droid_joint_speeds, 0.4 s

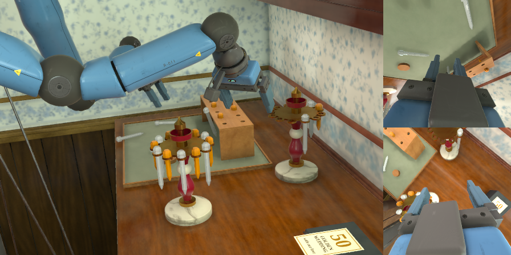R joints -34 52 54 24 -84 -46, 615 254 301, 8 54 -84, 99 -14 0, 94. L joints 89 12 98 20 -97 74, 164 683 147, 34 19 -92, 32 90 31, 36. Torso joints 781. Base. Camera 897 -709 637, -38 85 -36, 92 38 -8

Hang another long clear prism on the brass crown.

[0.00, 0.00, 0.00, 0.00, 0.00, 0.00, 0.00, 0.12, 0.23, -0.44, -0.21, 0.04, 0.50, 0.61, 0.000, 0.000, 0.000, 0.000]
